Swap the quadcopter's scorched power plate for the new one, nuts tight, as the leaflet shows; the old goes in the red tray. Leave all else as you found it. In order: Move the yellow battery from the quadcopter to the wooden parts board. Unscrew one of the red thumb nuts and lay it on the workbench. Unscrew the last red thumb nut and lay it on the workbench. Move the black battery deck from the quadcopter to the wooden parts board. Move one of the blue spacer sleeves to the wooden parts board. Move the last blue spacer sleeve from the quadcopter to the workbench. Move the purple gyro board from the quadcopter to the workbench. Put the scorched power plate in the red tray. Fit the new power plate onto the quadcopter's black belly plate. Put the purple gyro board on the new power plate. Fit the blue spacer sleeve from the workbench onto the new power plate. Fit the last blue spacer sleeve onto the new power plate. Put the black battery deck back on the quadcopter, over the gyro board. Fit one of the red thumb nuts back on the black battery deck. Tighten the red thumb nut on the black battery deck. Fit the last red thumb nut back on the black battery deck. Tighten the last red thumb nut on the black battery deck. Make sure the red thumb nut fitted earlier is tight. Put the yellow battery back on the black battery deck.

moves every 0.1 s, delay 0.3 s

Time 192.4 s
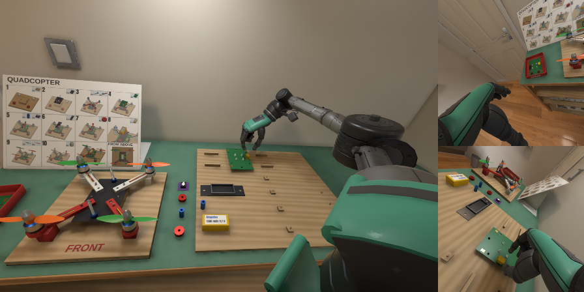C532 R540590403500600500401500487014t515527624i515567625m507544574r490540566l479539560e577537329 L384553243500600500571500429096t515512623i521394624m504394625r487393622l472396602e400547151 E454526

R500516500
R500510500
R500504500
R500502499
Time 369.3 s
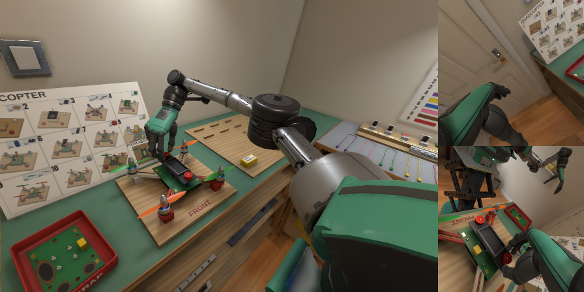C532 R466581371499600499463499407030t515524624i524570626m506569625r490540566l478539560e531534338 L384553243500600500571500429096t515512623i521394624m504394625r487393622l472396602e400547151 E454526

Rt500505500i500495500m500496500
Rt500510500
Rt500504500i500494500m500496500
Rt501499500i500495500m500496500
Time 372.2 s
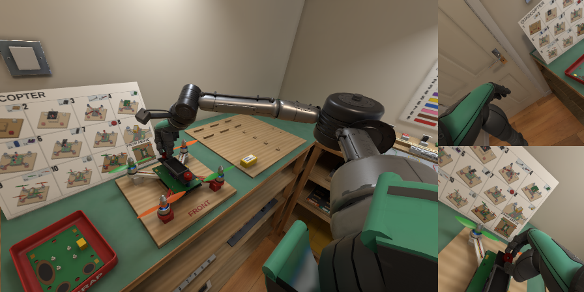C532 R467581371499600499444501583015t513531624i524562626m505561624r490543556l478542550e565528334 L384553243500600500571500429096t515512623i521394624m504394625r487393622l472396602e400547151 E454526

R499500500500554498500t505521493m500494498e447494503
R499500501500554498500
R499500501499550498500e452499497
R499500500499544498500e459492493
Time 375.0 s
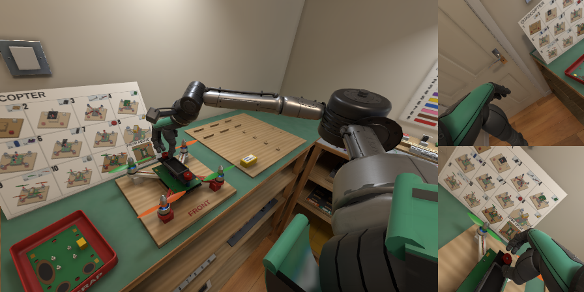C532 R466579371501600500417501556030t515524624i524569625m506569625r490539564l478539559e568527333 L384553243500600500570500429096t515512623i521394624m504394625r487393622l472396602e400547151 E454526

R499500500499449501500
R500501500499446501500
R499500500499445501500
R499500500499445501500e437500506
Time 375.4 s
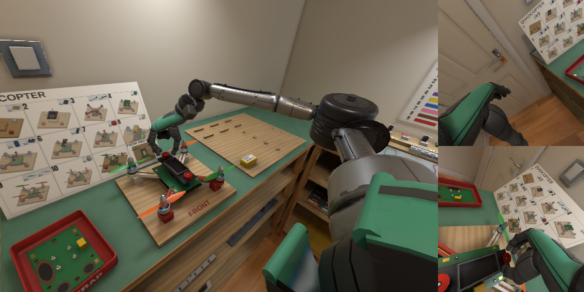C532 R467579371501600501400501492030t515524624i524569625m506569625r490540566l478539560e563531335 L384553243500600500571500429096t515512623i521394624m504394625r487393622l472396602e400547151 E454526

R499502499499452500500
R499504498499466500500
R500505498499481499500
R501503500500492499500
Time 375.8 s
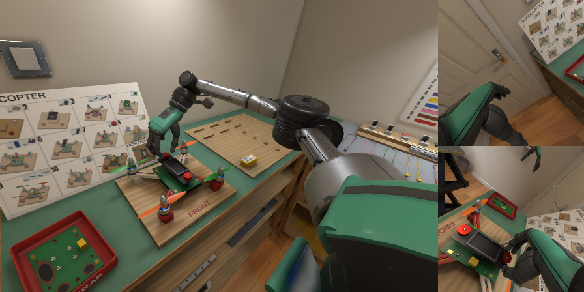C532 R467580371499600500436500423030t515524624i524569625m506569625r490540566l478539560e542533339 L384553243500600500571500429096t515512623i521394624m504394625r487393622l472396602e400547151 E454526

R501501500
Ri500501500
Ri500502500
Rt500505500i500496500m500495500
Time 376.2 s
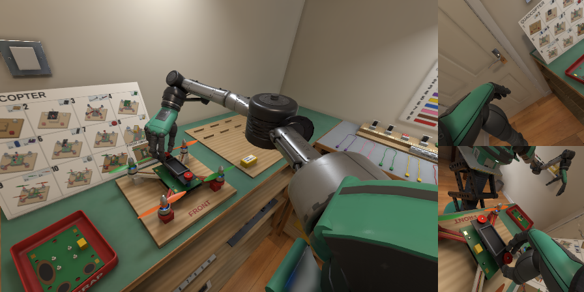C532 R466581371499600499465499406029t515524624i524568625m506569625r490540566l478539560e530534338 L384553243500600500571500429096t515512623i521394624m504394625r487393622l472396602e400547151 E454526

Rm500491500
Rt500505500m500496500
Rt500505500i500496500m500495500
Rt501500500i500496500m500501500
Rt501506498i500498499m500497499l500500499
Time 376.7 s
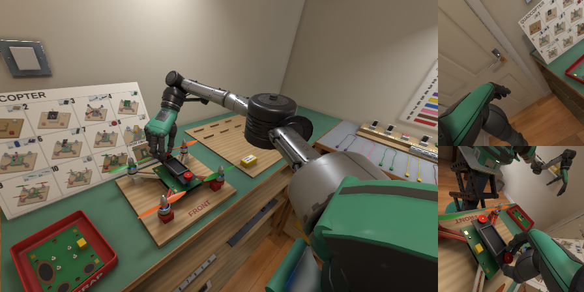C532 R466581371499600499465499406022t515528624i523565625m507565625r490540566l478539560e530534338 L384553243500600500571500429096t515512623i521394624m504394625r487393622l472396602e400547151 E454526

Rt502513496i499495498m499494497r500500497l501500497
Rt501515495i499495498m499492497
R500499500500504500500t501514496i499494498r500500497l501501497
R500499499500510500500r500500497l501501497
R500499499500519500500
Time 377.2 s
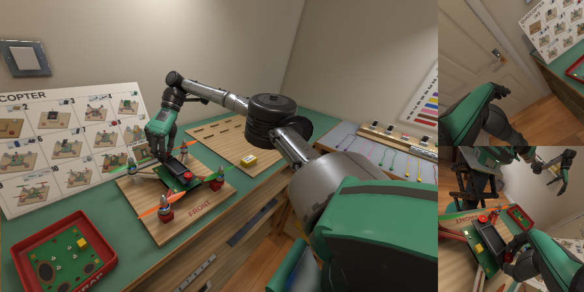C532 R466581371499600500465499406018t515530624i524563625m506563625r490540564l479539558e530534338 L384553243500600500571500429096t515512623i521394624m504394625r487393622l472396602e400547151 E454526

R500499500500529500500r500500497l500500498
R501499500500539500500e546497501
R501499500500547499500r500501497l500500498
R501499500500552500500t502516495i499492498m500492497l500501498
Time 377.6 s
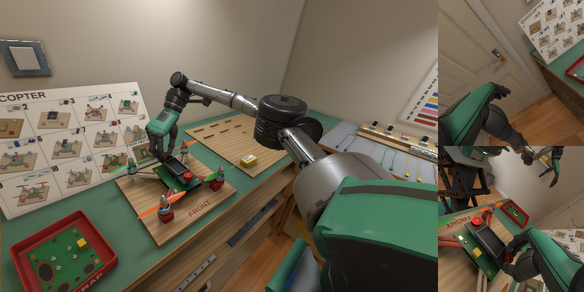C532 R466582371500600500447500415017t515530624i524563625m506562625r490540561l479540555e535534339 L384553243500600500570500429096t515512623i521394624m504394625r487393622l472396602e400547151 E454526

R501499500501553500500t502518494m500491496r500501498l500501498
R501499500501552500500t502520493i498491497m500490496r500501498e539494489
R500499500500548500500l500501499
R500499500500546500500t502519494i498490497r499501499
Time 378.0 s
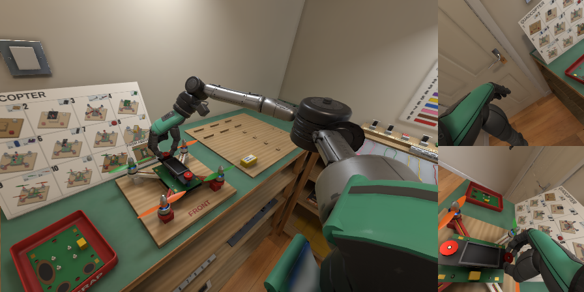C532 R467582371500600500405500469017t515531624i524563625m506562625r490541558l479541552e556533337 L384553243500600500570500429096t515512623i521394624m504394625r487393622l472396602e400547151 E454526

R500499500501545500500r499501499
R500499500501545500500
R500499500500547499500e490491504
R500499500500551499500t506518494r500501500
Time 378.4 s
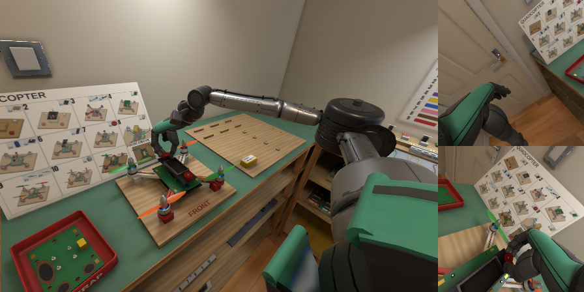C532 R467582371500600499407500537016t513531624i523563625m506562625r490542556l478542551e568531334 L384553243500600500570500429096t515512623i521394624m504394625r487393622l472396602e400547151 E454526

R499500501500554498500
R499500501501555498500e458487510
R499499501501555498500
R500499501500554498500t506518494e449489505
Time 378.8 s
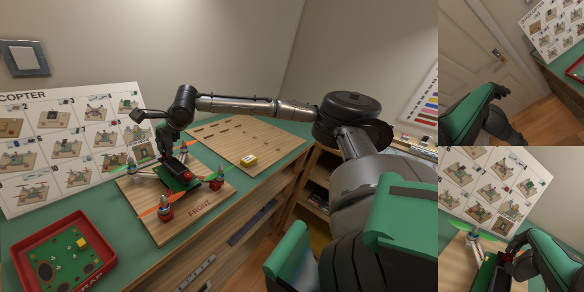C532 R467581371499600499453500588015t512532623i523563625m506562625r490543556l478542551e565528334 L384553243500600500571500429096t515512623i521394624m504394625r487393622l472396602e400547151 E454526

R500499501500554498500
R499499501500554498500
R499499501500550498500e453500497
R499500501500543498500e459492493 Le500500500
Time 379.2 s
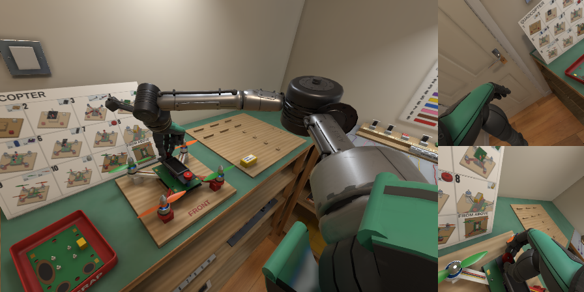C532 R467581371498600499530501595015t513531624i523562625m506561625r490543556l478542551e547524337 L384553243500600500571500429096t515512623i521394624m504394625r487393622l472396602e400547151 E454526

R499499501500533498500e469490492
R500499501500524499500e478494494
R500499501499514499500t506520494
hold
